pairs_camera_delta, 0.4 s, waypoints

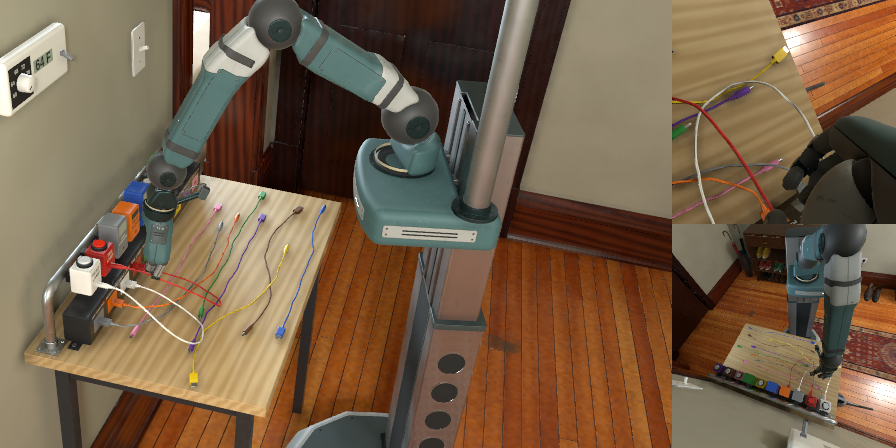R -380 73 1711, -32 33 89, -3 93 -35, 12, tips 17 28 107, 17 66 108, 6 44 74. Base. Camera 1216, 11 -83 -55

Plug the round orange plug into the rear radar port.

position x=+70 y=-26 z=+68 rotation rx=-4.8 ry=+10.5 rz=+13.5 grip=+1 thumb thumb_x=+0 thumb_y=+0 thumb_z=+0 index index_x=+0 index_y=+0 index_z=+0 middle middle_x=+0 middle_y=-1 middle_z=+0
